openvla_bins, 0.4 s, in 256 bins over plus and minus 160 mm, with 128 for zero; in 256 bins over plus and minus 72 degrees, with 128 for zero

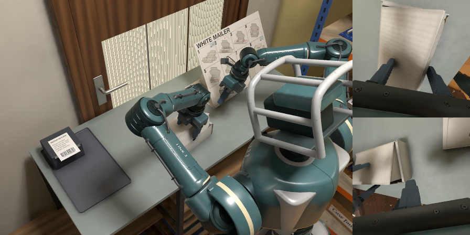R 178 -66 1351, -41 72 56, 59 -26 76, 0. L 43 41 1304, -15 56 81, 70 65 -31, 72. Base. Camera 1059, 1 -70 -72

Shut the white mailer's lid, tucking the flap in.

128 128 128 128 128 128 1 130 132 128 120 135 122 162 128 128 128
